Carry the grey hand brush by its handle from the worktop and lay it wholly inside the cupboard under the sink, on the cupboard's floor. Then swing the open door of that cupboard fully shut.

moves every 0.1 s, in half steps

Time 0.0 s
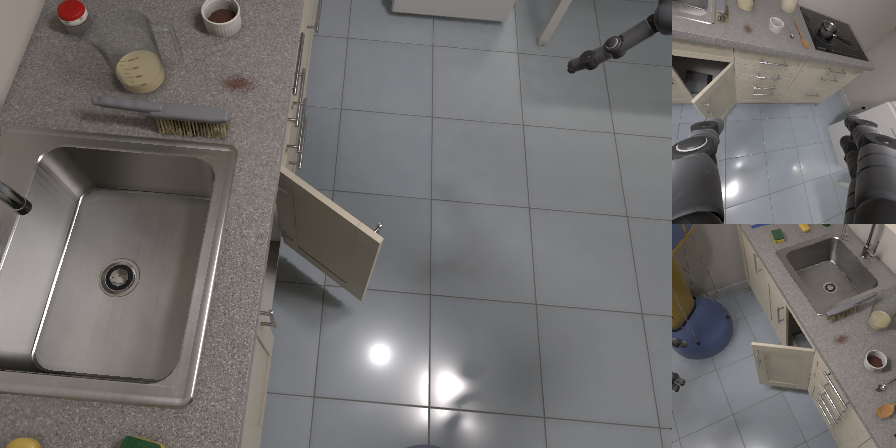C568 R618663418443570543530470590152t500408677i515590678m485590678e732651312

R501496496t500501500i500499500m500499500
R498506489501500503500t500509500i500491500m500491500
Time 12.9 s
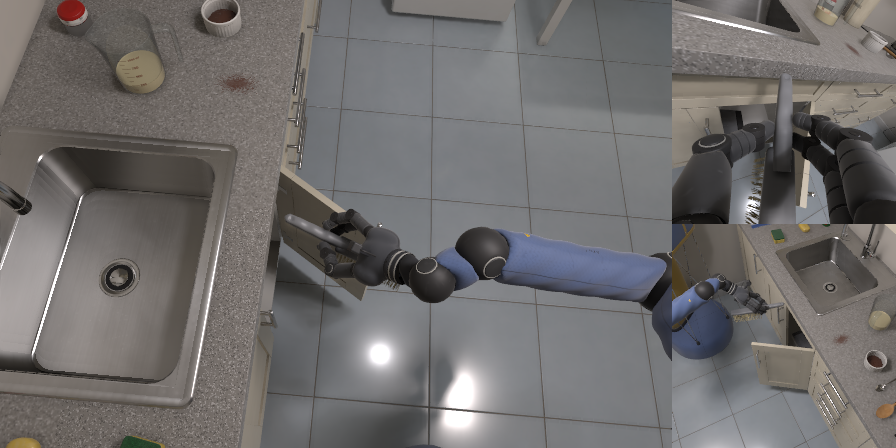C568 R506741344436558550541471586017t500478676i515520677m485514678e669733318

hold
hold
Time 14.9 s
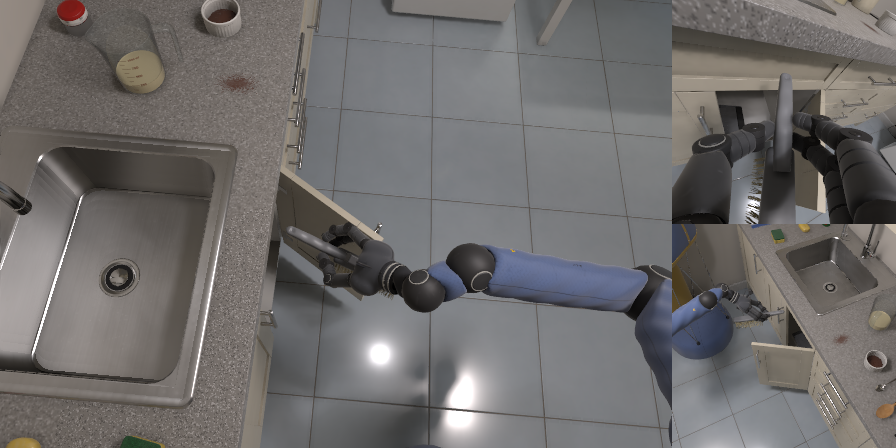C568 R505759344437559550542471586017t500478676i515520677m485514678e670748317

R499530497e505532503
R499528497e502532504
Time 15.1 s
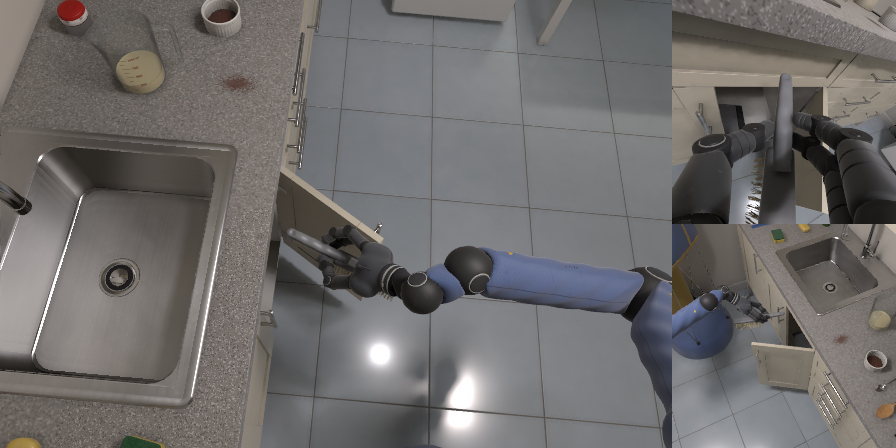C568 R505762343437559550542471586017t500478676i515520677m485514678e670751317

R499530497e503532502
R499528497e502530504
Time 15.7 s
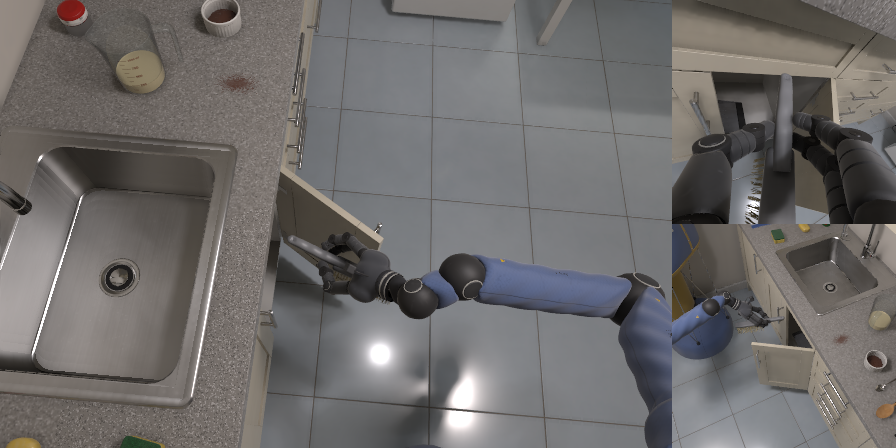C568 R505772343437559550542471586017t500478676i515520677m485514678e670762317

R501530498e505532503
R501530498e502532504
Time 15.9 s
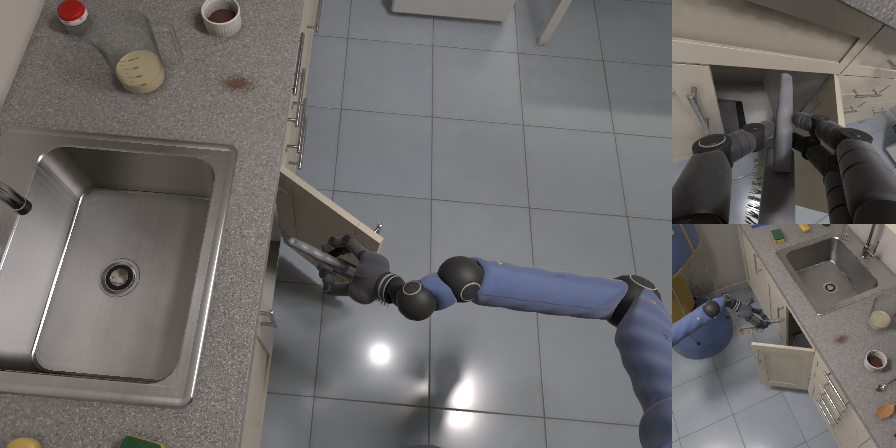C568 R505776344437559550542471586017t500478676i515520677m485514678e670765317

R499532497e503534502
R499532497e503534502
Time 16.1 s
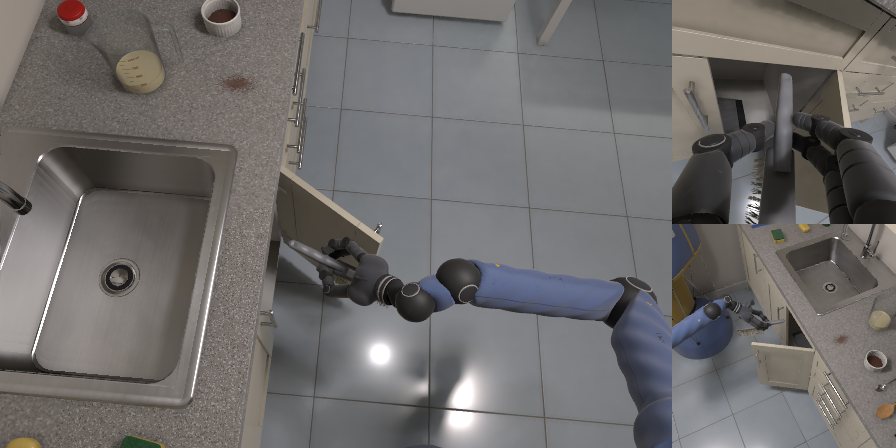C568 R505780343437559550542471586017t500478676i515520677m485514678e670769317

R499530497e502532504
R499528497e502532504
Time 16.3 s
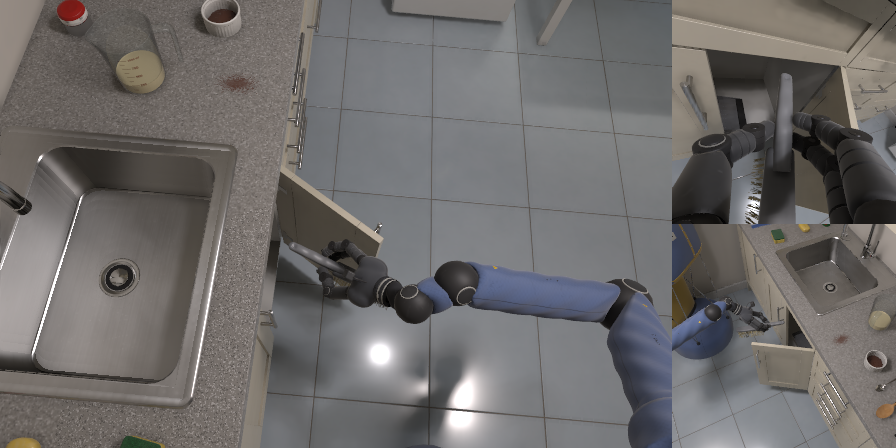C568 R505783344437559550542471586017t500478676i515520677m485514678e670772317

R499532497e503532502
R499532497e503534502
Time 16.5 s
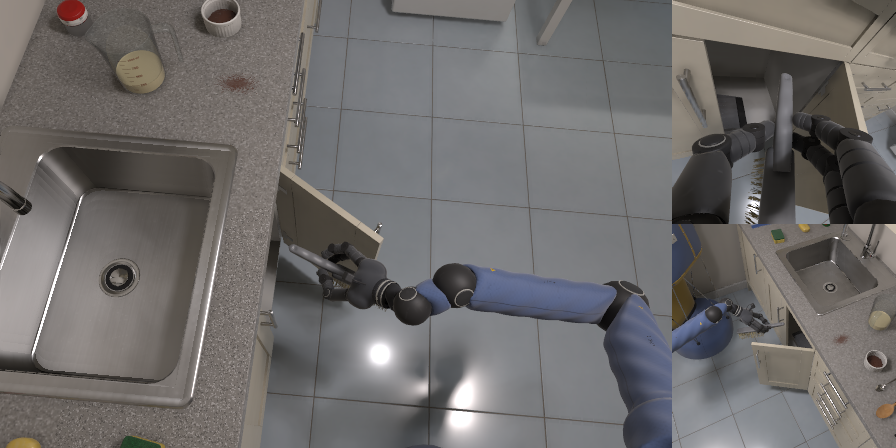C568 R505787343437559550542471586017t500478676i515520677m485514678e670776317

R499528497e503532502
R499528497e503530502
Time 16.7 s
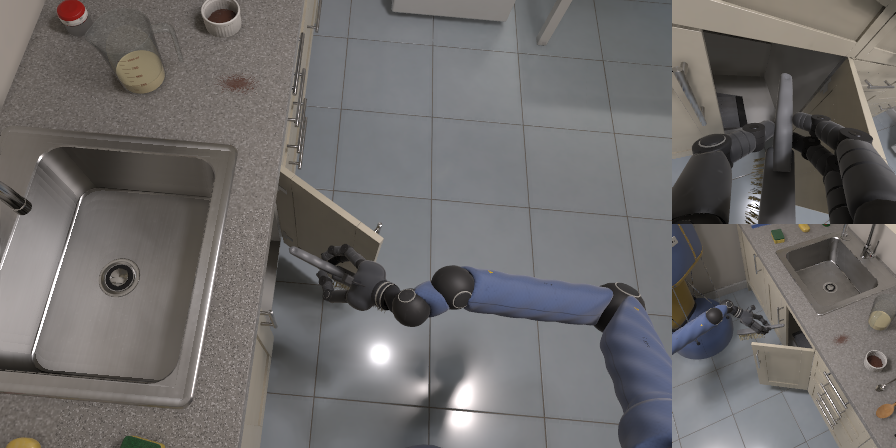C568 R505790343437559550542471586017t500478676i515520677m485514678e670779317

R501528498e505530503
R501528498e502532504
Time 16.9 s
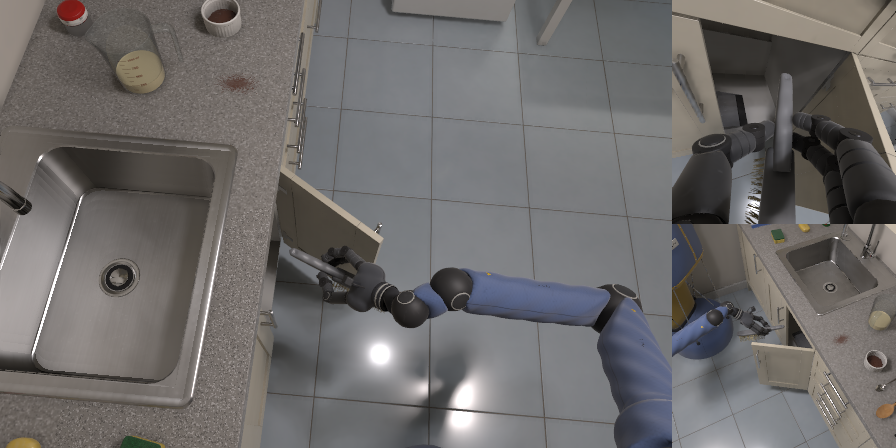C568 R505794344437559550542471586017t500478676i515520677m485514678e670783317

R499528497e501532506
R499530497e502532504
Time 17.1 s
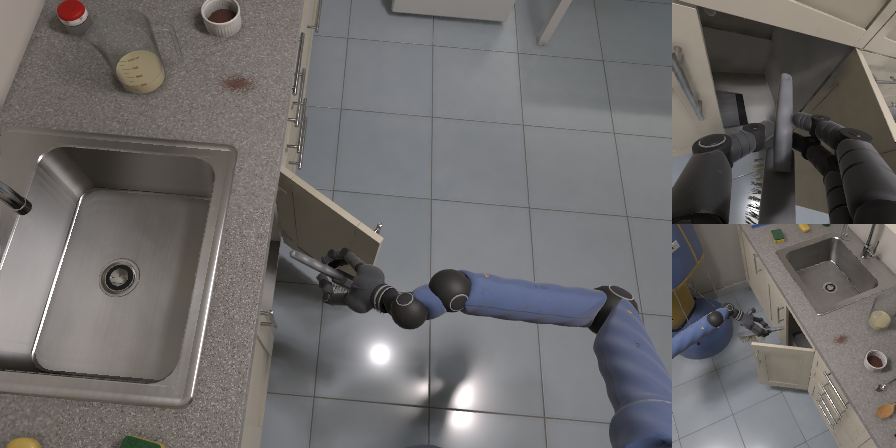C568 R505797343437559550542471586017t500478676i515520677m485514678e670786317

R499530497e503534502
R499532497e504534501
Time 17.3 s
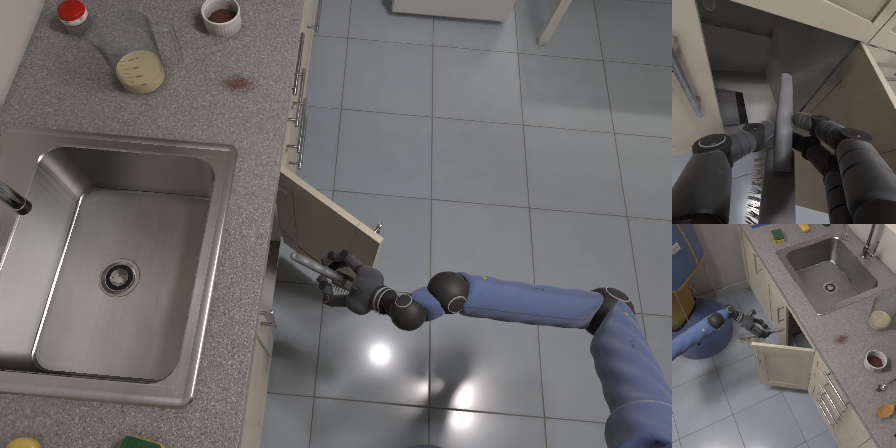C568 R505800343437558550542471586017t500478676i515520677m485514678e670790317

R499530497e502532504
R501530498e502532504
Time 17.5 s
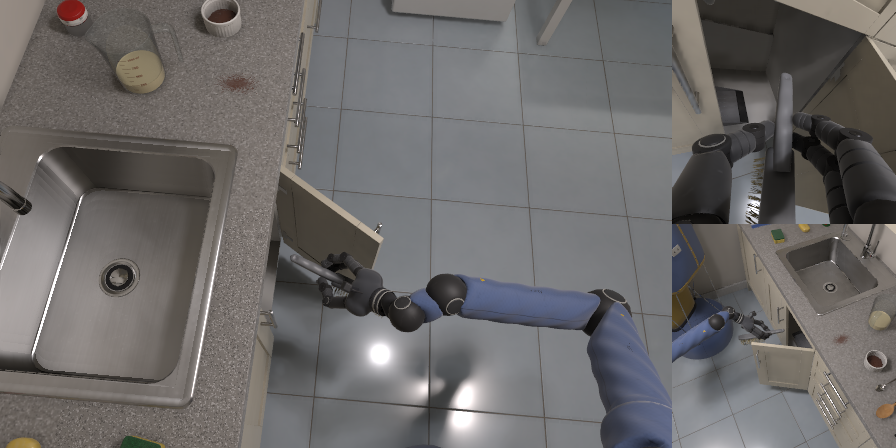C568 R505804343437559550542471586017t500478676i515520677m485514678e670793317

R501530498e503532502
R499532497e503532502
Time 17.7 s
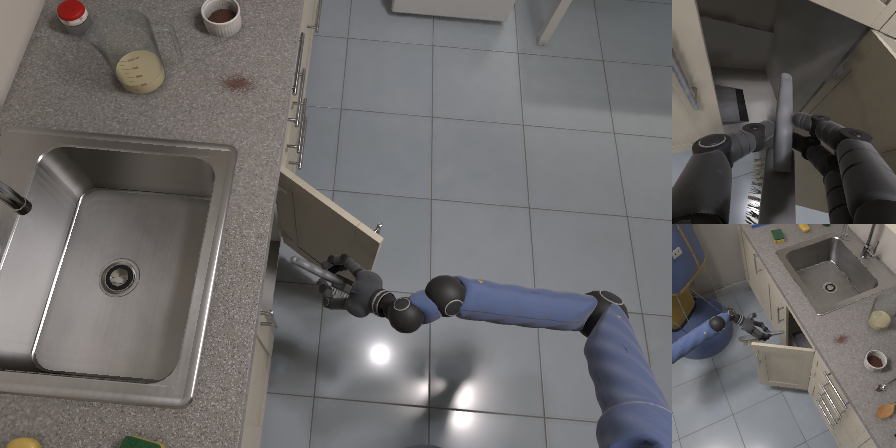C568 R505808343437559550542471586017t500478676i515520677m485514678e670797317

R499530497e502532504
R498528499e502534504
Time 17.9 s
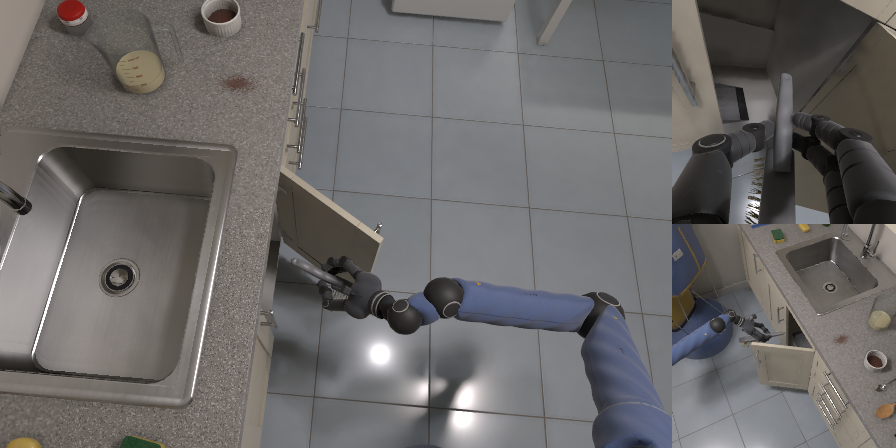C568 R505811343437559550542471586017t500478676i515520677m485514678e670800317

R499528497e503534502
R499530497e503532502
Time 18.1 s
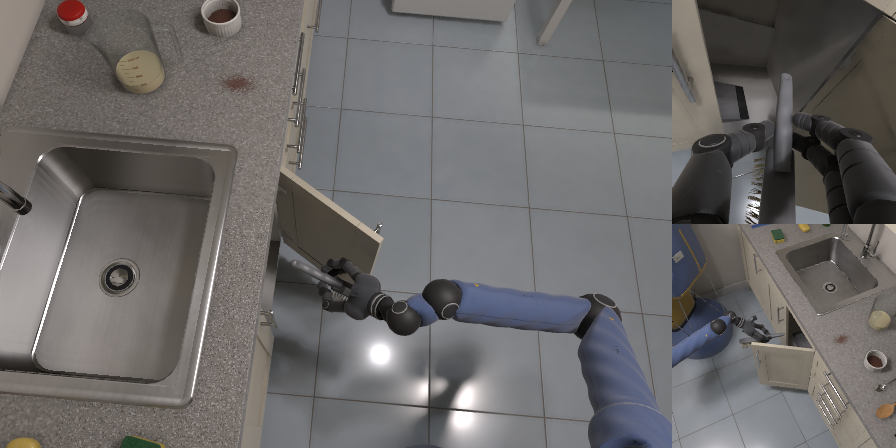C568 R505815343437559550542471586017t500478676i515520677m485514678e670804317

R501530498t500520492m500481491e503532502
R500530500e502532504
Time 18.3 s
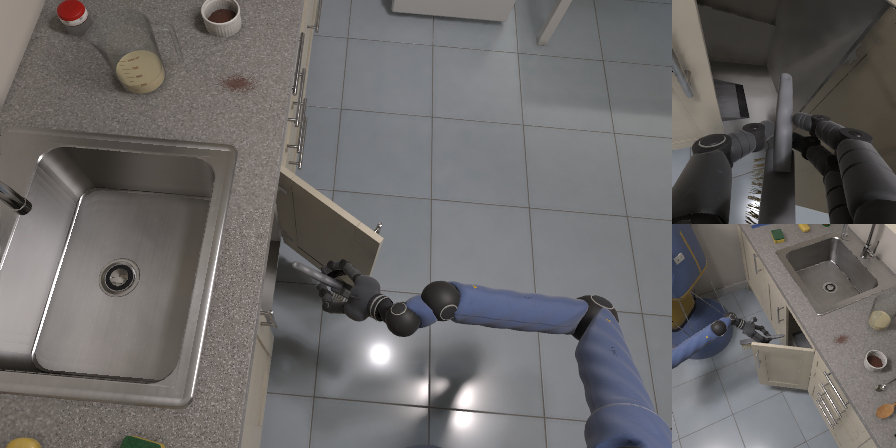C568 R505818344437559550542471586017t500478676i515520677m485514678e670807317

R499530497e502534504
R499530497e502534504
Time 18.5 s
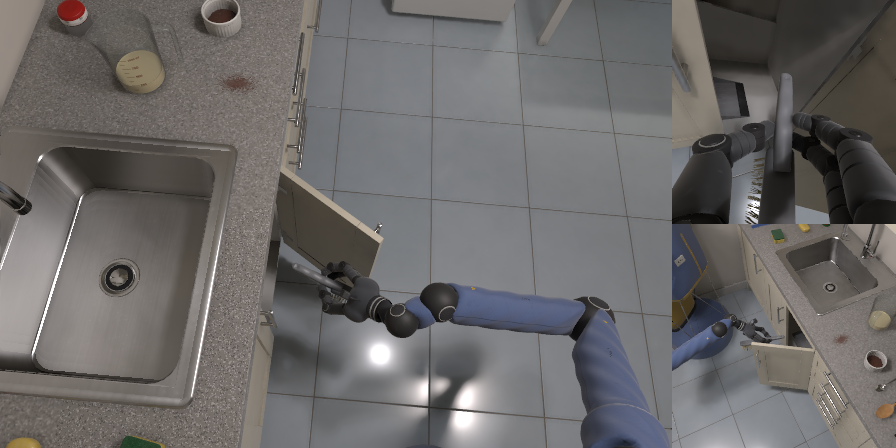C568 R505822343437559550542471586017t500478676i515520677m485514678e670811317

R499528497e502534504
R501524498e500530507
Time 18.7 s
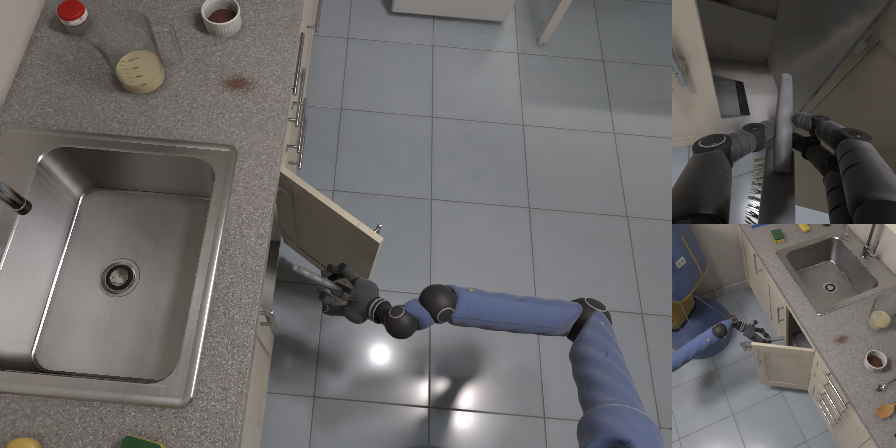C568 R505825343437558550542471586017t500478676i515520677m485514678e670814317

R499518497e495528511
R498510499e497518508
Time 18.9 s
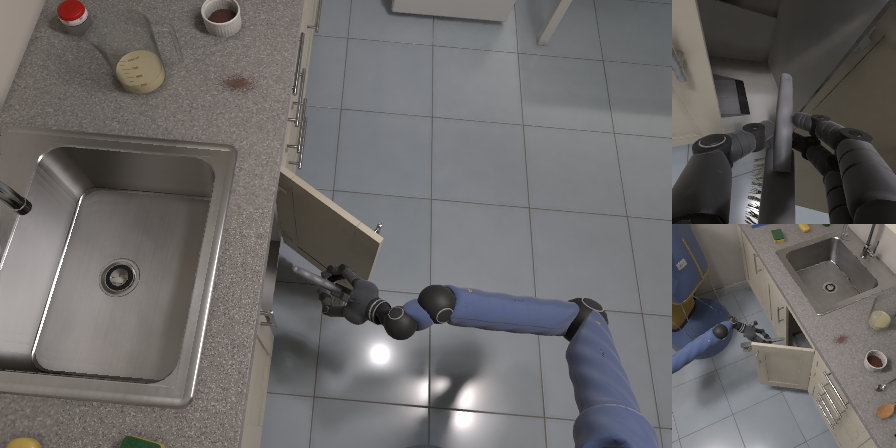C568 R505827343436558551542471586017t500478676i515520677m485514678e669817318

Re497508505
R501498498
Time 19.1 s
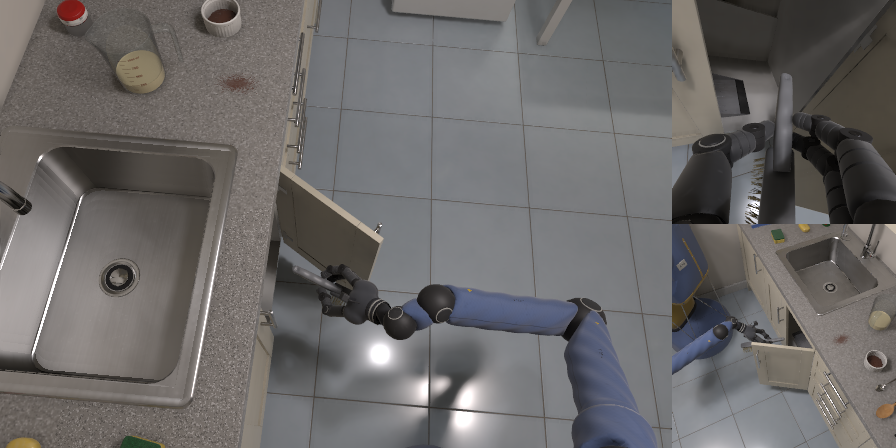C568 R505827343437558551542471586017t500478676i515520677m485514678e669818318

hold
hold
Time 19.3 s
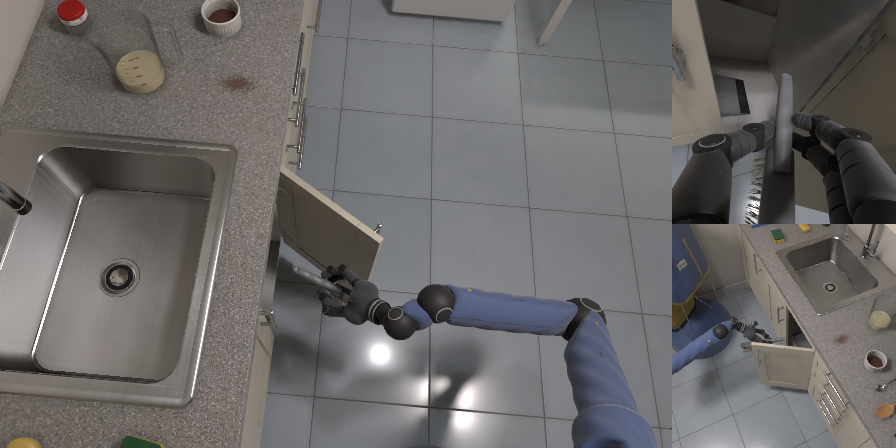C568 R505827343437559550542471586017t500478676i515520677m485514678e669818318

R498500499
R485510504501496498500
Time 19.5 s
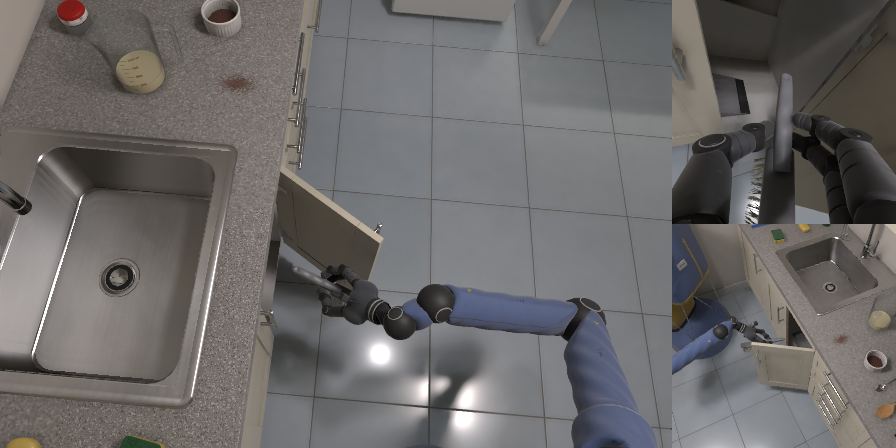C568 R505827344437559550542471586017t500478676i515520677m485514678e668819318

R469522510499492497500
R450536517498490499500
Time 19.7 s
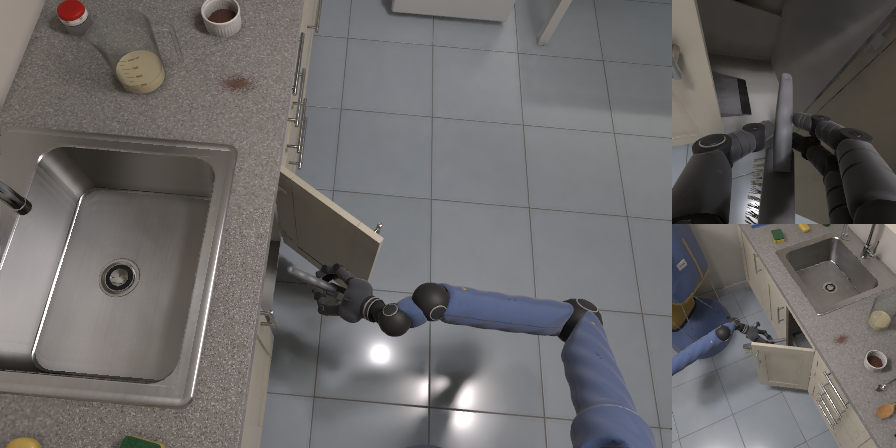C568 R500831345435559548539471588017t500478676i515520677m485514678e667820318

R435548521498490499500e466520501
R426558525499490497500
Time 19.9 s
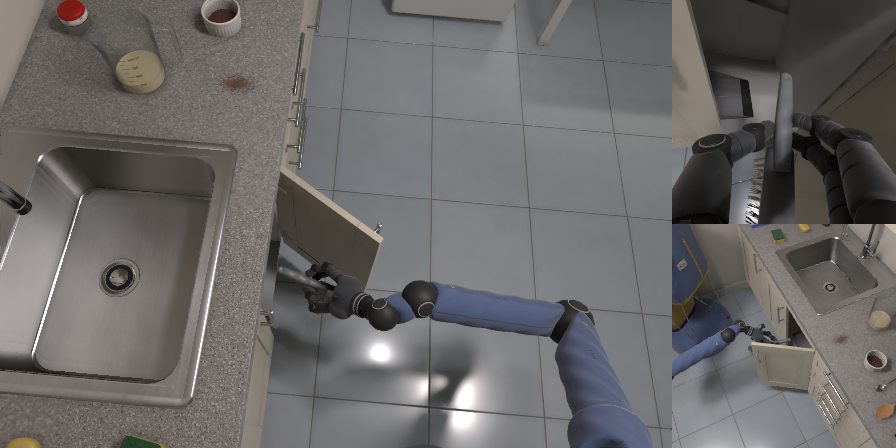C568 R493837348434560545535471589017t500478676i515520677m485514678e663822318

R420560526499490497500
R419560527500490500500
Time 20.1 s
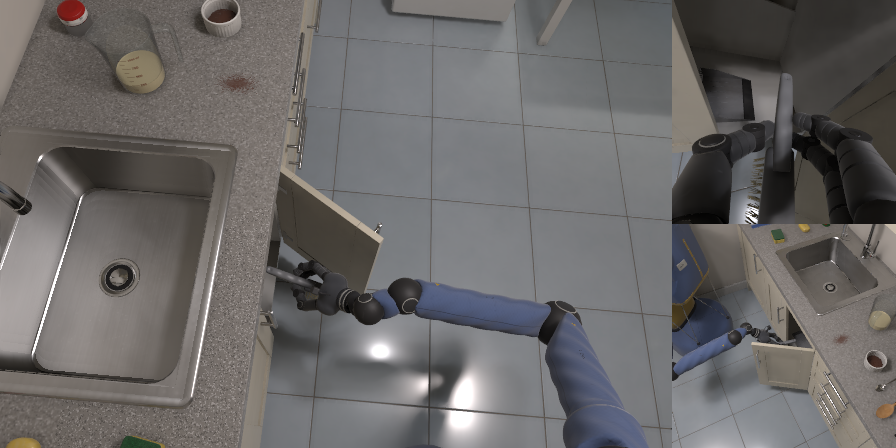C568 R484843351433560543532471590017t500478676i515520677m485514678e656825317

R421560528500492500500e445520496
R421562528500494500500e439518498
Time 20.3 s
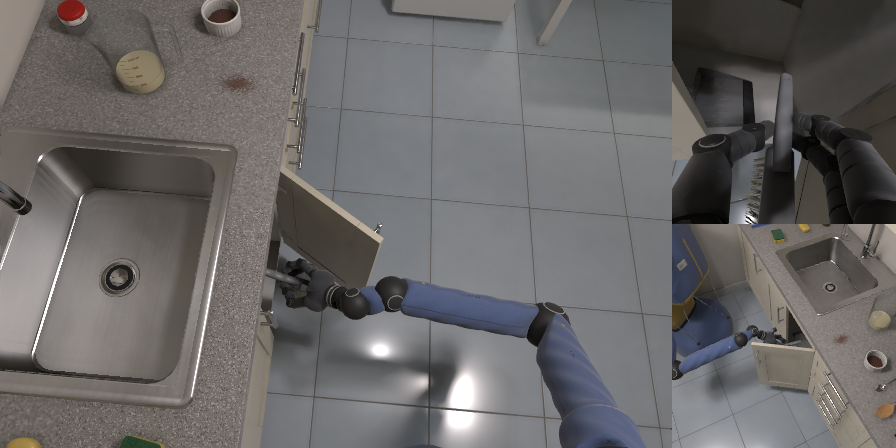C568 R475850354431560541529471591017t500478676i515520677m485514678e650827317

R419560527502496501500e435518497
R420562526e431518495
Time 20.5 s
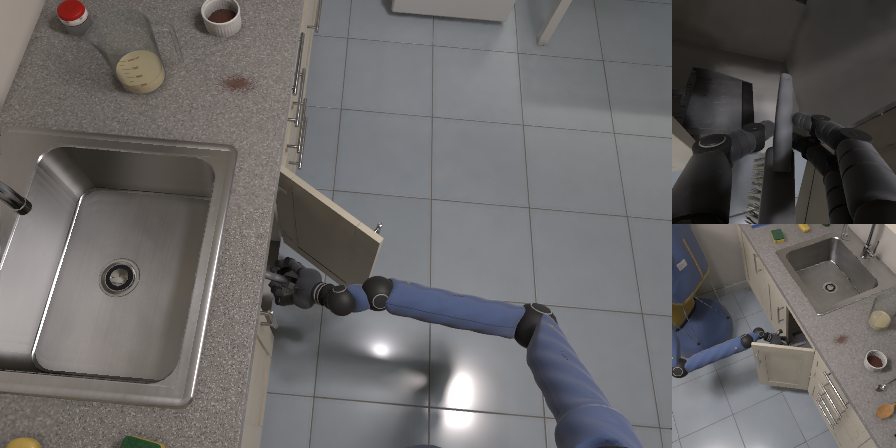C568 R467857357431560540528471592017t500478676i515520677m485514678e642829316

R419560527e428516495
R419558527e424514495
